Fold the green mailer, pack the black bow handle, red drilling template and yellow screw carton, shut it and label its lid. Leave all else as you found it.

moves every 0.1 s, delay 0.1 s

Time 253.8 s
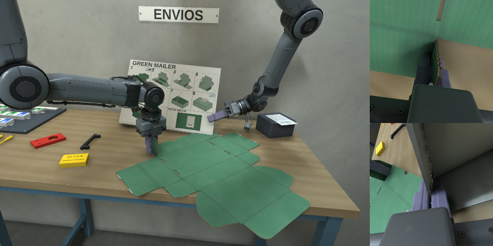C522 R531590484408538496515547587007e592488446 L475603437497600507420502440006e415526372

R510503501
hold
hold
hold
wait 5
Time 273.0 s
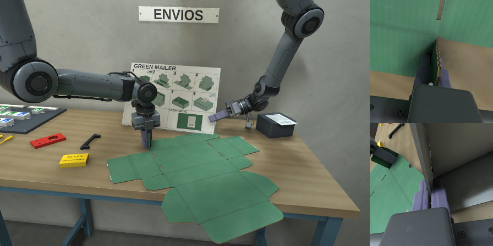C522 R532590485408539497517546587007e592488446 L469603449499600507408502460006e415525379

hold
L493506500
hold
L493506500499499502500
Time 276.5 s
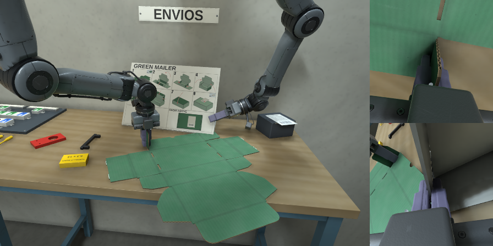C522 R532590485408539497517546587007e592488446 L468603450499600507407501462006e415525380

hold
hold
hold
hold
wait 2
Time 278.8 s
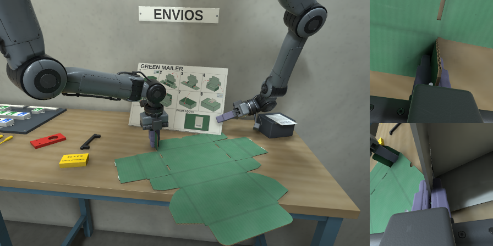C522 R540590483408539497517546587007e593487444 L476603449498600506407501462006e419524382

hold
L495506500
L494505501499499501500
hold
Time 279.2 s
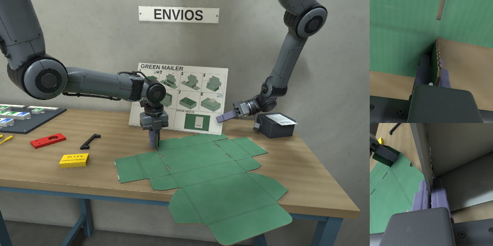C522 R540590483408539497517546587007e593487444 L476603449499600506407501463006e419524383

L494505501
L494505501499499502500
hold
L494505501
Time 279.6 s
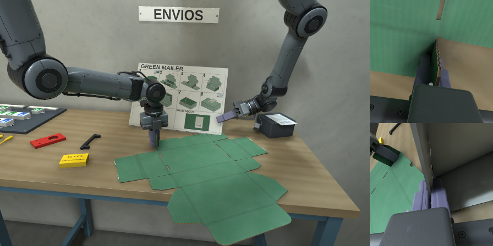C522 R540590483408539497517546587007e593487444 L476603450499600506407501464006e419524383

hold
hold
L494505501499499502500
hold
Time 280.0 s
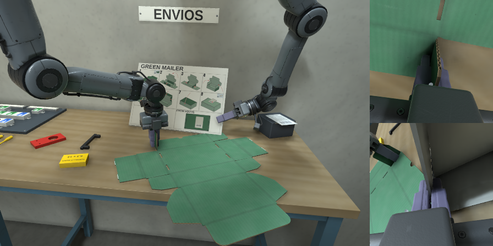C522 R540590483408539497517546587007e593487444 L476603450499600506407501464006e420524383

hold
L494505501499499501500e500501498
hold
hold
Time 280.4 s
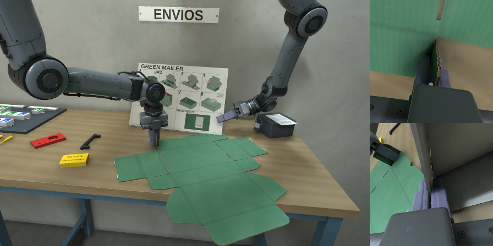C522 R541590483408539497517546587007e593487444 L476603450499600506406502465006e420524383

L494505500
L493505500499499502500
hold
L493506500
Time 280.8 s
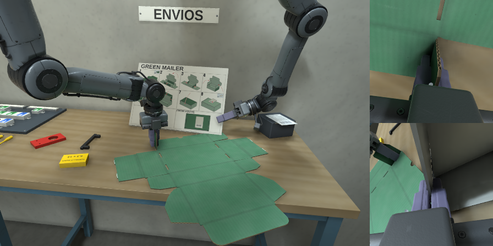C522 R541589483408539497517546587007e594487444 L476603451499600507406502466006e419524383

hold
L493506500
L493506500499499502500
hold
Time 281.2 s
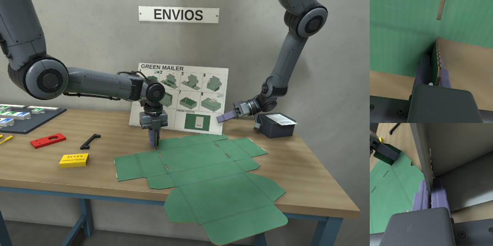C522 R541590483408539497517546587007e594487444 L476603451499600506406502466006e420524383

L493505500
hold
L493506500
L493506500
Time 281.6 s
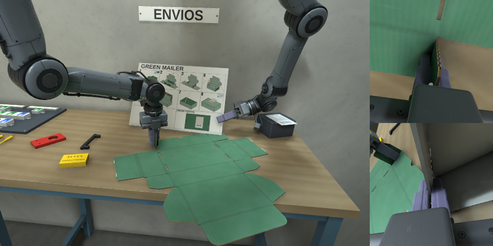C522 R541590483408539497517546587007e594487444 L476603451499600507406502466006e419524383

L493506500499499502500
hold
L493506500
L493506500
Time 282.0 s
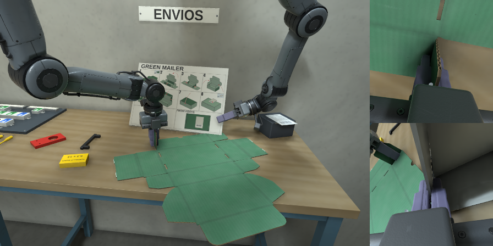C522 R541590483408539497517546587007e594487444 L475603452499600507406502467006e419524383

hold
L493506500
hold
L493506500499499502500
hold
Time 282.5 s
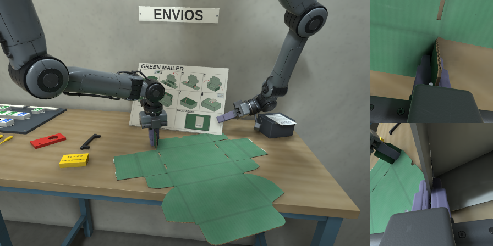C522 R541590483408539497517546587007e594487444 L475603452499600507406502467006e420524384

L493506500
hold
L493506500
hold
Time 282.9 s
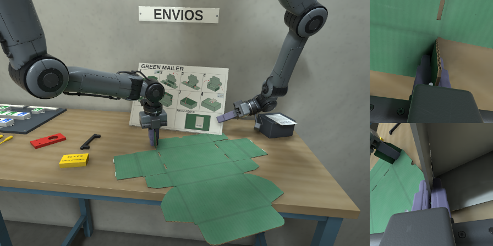C522 R541590483408539497517546587007e594487444 L475603452499600507405502468006e420524384

L493506500499499502500
hold
L493505500
hold
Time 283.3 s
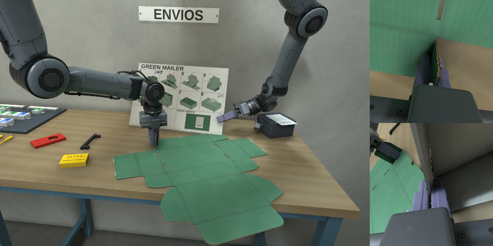C522 R541590483408539497517546587007e594487444 L475603452500600506405502468006e420524384

L493505500
hold
hold
L493506500499499502500
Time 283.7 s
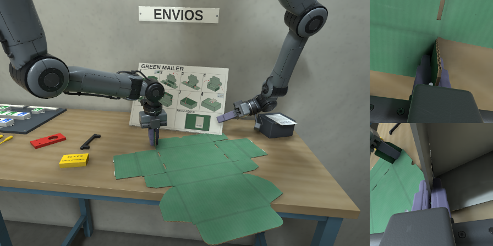C522 R541590483408539497517546587007e594487444 L475603453499600507405502469006e420524384

L494506500498500502500
hold
L495506500
hold
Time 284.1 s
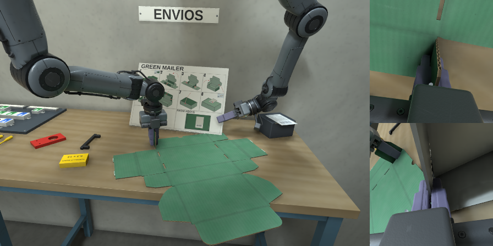C522 R541590483408539497517546587007e594487444 L475603453499600507405501470006e420523385

L496505500
hold
L495505500499500501500
L495506501
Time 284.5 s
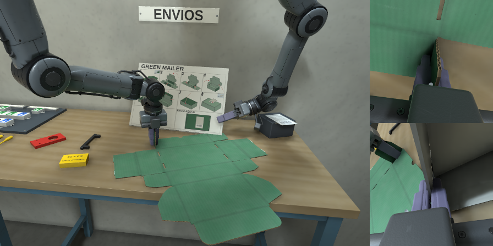C522 R541590483408540497517546587007e594487444 L475603453499600506405501470006e420523385

hold
hold
hold
L495505500
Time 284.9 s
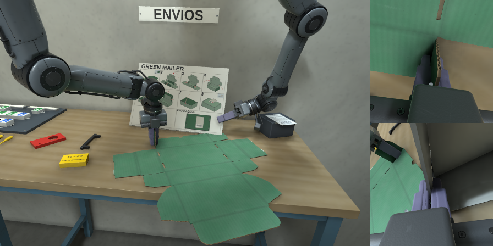C522 R541590483408540497517546587007e594487444 L475603454499600507404501471006e420523385

hold
R501502499 L495505500
hold
L495506500499499501500
hold
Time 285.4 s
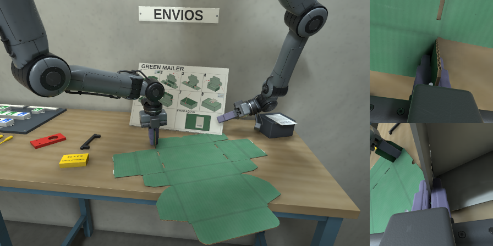C522 R541590483408540497517546587007e594487444 L475603454499600507404501471006e420523386

L494505500499499502500
hold
L494505500
L494506500499499501500
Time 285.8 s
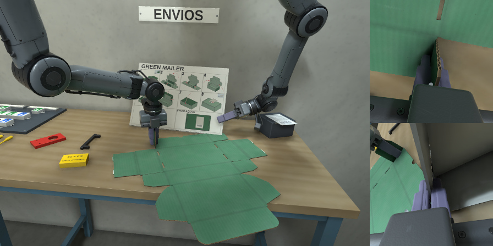C522 R541590483408540497517546587007e594487444 L475603454499600507404501472006e420523386

hold
L494505500
L494506501499499502500
hold
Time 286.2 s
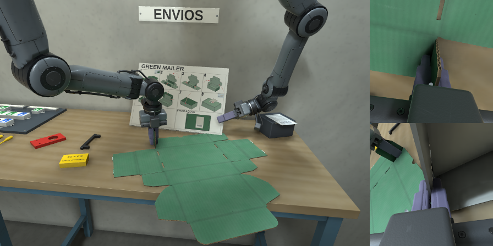C522 R541590483408540497517546587007e594487444 L475603454500600507404501472006e420523386

hold
hold
L494505500499499502500
hold
L494506501499499501500
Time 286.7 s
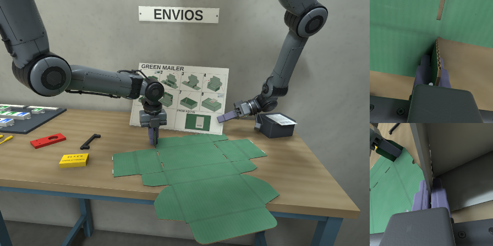C522 R541590483408540497517546587007e594487444 L475603455499600507404501473006e420523386

hold
hold
hold
L494505501499499502500
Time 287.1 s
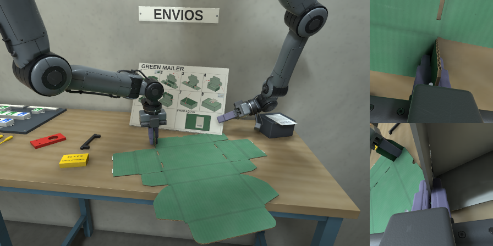C522 R541590483408540497517546587007e594487444 L475603455500600506404501473006e420523386

hold
hold
hold
L494505501
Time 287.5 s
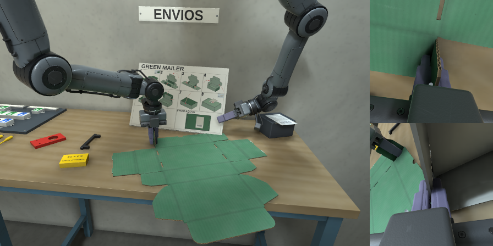C522 R541590483408540497517546587007e594487444 L475603455499600506404501474006e420523387

hold
L494506501499499501500
hold
hold
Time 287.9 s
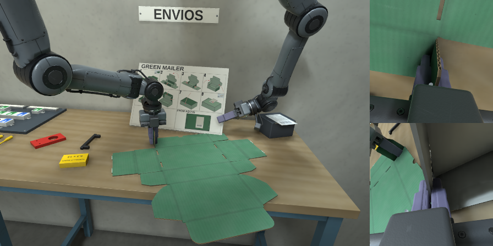C522 R541590483408540497517546587007e594487444 L474603455500600506403502474006e420523387

L494505500499499502500
L494505500
hold
L494505501
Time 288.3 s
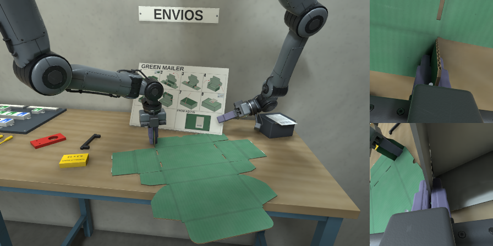C522 R541590483408540497517546587007e594487444 L474603456500600506403501475006e420523387

hold
hold
hold
L494505500499499502500
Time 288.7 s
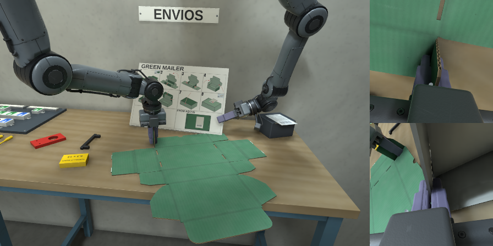C522 R541590483408540497517546587007e594487444 L474603456500600507403501475006e420523387

L495505501499500501500
hold
L495505501
hold
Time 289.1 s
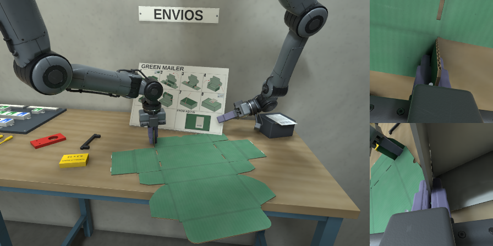C522 R541590483408540497517546587007e594487444 L474603456500600507403502476006e420523388

L496505501499499502500
L496505501
R501502499
L496505501
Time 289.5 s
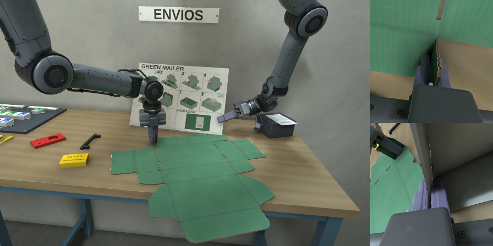C522 R541590483408540497517546587007e594487444 L474603457499600506403501476006e420522388

L496505501499499501500
hold
L495505501
L495505502
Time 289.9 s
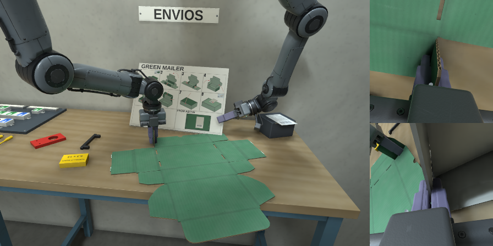C522 R541590483408540497517546587007e594487444 L474604457500600506403501476006e421522388

L495505502500500501500
L495505503
L495505503501500502500
hold
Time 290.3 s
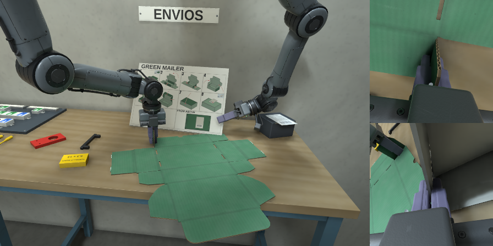C522 R541590483408540497517546587007e594487444 L474604457500600505403501477006e421522388

L495505504
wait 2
L495505505
hold
L495505506502501501500
hold
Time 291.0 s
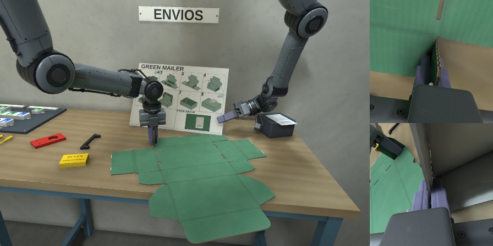C522 R541590483408540497517546587007e594487444 L474604456500600504403501477006e421522389

hold
L494504506502501502500
hold
L494504507
hold
hold
L494504508
hold
L494504508502501502500
L494504509
L494504509502502502500
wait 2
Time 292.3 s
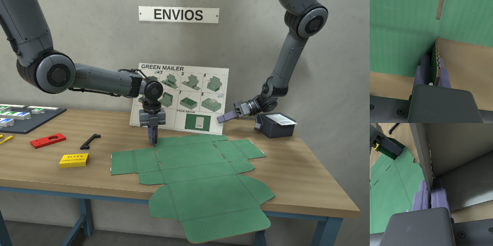C522 R541590483408540497517546587007e594487444 L474604456500600504403501478006e421522389

L494504510
hold
hold
hold
L494504511502502501500
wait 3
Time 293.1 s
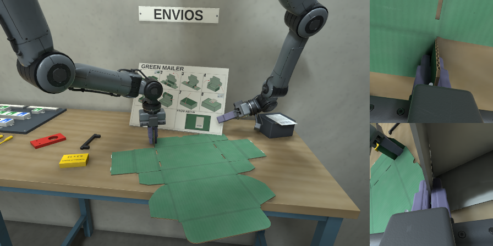C522 R541590483408540497517546587007e594487444 L474604456500600504402501478006e421522389

L494504512502502502500
hold
hold
L493504512
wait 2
L494504510503501502500
L494504508504500502500
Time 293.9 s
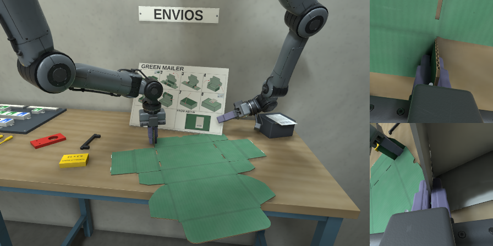C522 R541590483408540497517546587007e594487444 L474604456500600504402501478006e421522389

L495504506
L495504504504501502500
L495505503504501502500
L496505501
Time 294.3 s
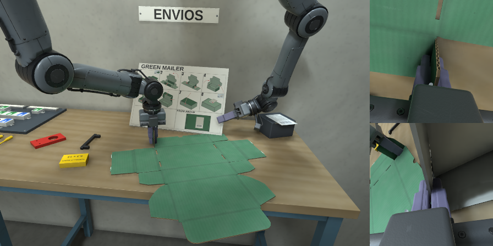C522 R541590483408540497517546587007e594487444 L474604456500600506402501478006e420522389

hold
hold
L496506500501501502500
L496506500
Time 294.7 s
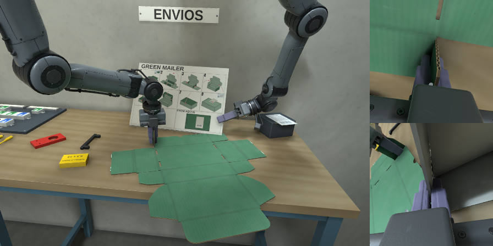C522 R541590483408539497517546587007e594487444 L474603457499600508402501478006e419522388

hold
hold
hold
hold
hold
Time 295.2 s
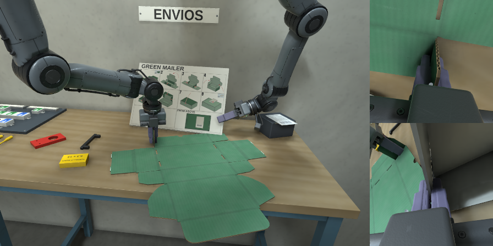C522 R541589483408539497517546587007e594487444 L474603457499600509402501478006e419522388

hold
hold
hold
hold
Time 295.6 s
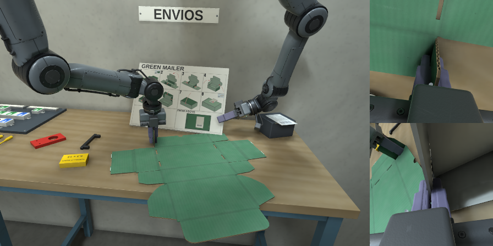C522 R541589483408539497517546587007e594487444 L474603457499600509402501478006e419522388

hold
hold
L495506499
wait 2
L496506499
hold
L496506500
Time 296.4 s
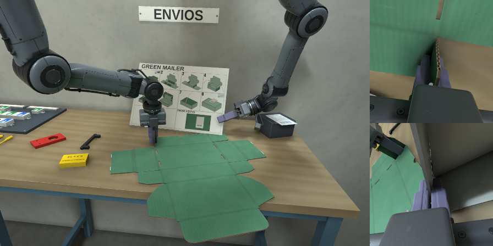C522 R541590483408539497517546587007e594487444 L474603457499600509402501478006e419522389

L496506500499500501500
hold
hold
hold
hold
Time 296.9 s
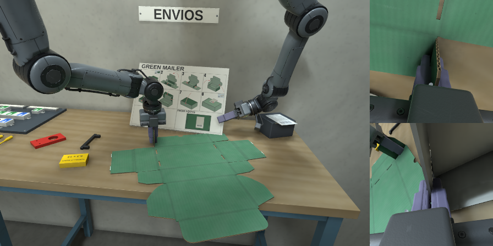C522 R541590483408540497517546587007e594487444 L474603458499600509402501478006e419522389

hold
hold
L495506499
hold
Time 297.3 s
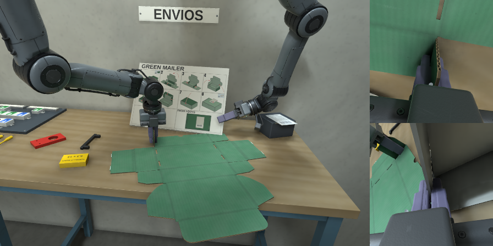C522 R541590483408540497517546587007e594487444 L474603458499600509402501479006e419522389

L495506500
hold
hold
hold
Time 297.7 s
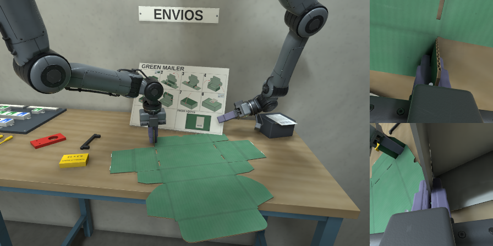C522 R541590483408540497517546587007e594487444 L474603458499600509402501479006e419522389

hold
L495506499499501502500
hold
L495506499
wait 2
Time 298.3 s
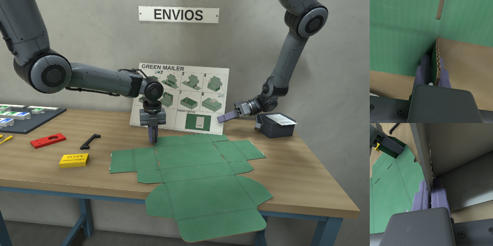C522 R541590483408540497517546587007e594487444 L474603458499600509402501480006e419522389

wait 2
L496506499
hold
L496506499
L496506500
hold
L496506500500500501500
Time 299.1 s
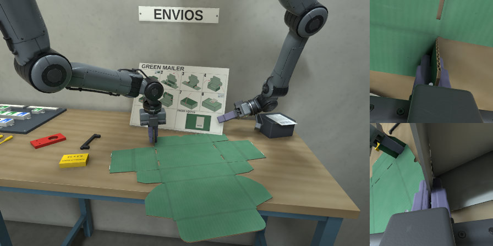C522 R541590483408540497517546587007e594487444 L474603458499600509402500480006e419522390

hold
hold
hold
L496506500
hold
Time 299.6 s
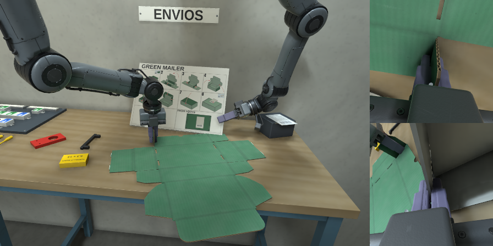C522 R541590483408540497517546587007e594487444 L474603459499600509402501480006e419522390

L496506500499500501500
hold
hold
L496506500500500501500
hold
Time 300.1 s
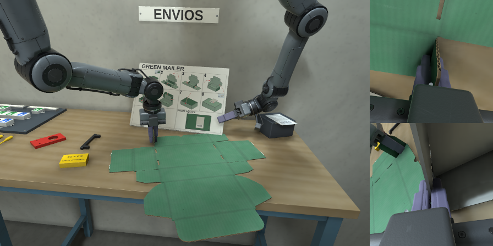C522 R542590483408540497517546587007e594487444 L474603459499600509402501481006e419522390

hold
L496506500
hold
L495506500500501502500
hold
L495506500
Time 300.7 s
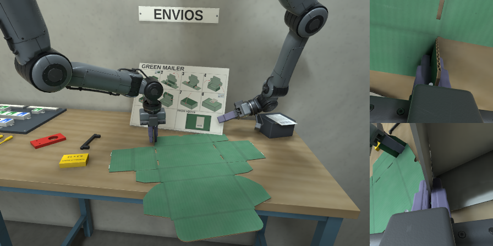C522 R542590483408540497517546587007e594487444 L474603459499600510402501481006e419522390

hold
L495506500499500501500
hold
hold
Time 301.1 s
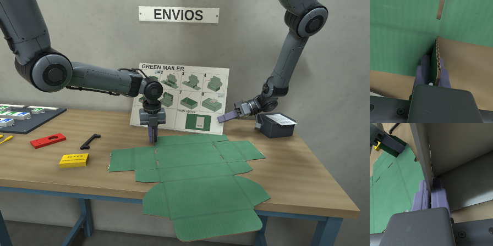C522 R542590483408540497517546587007e594487444 L474603459499600509402501481006e419521391

hold
L496506500
hold
hold
hold
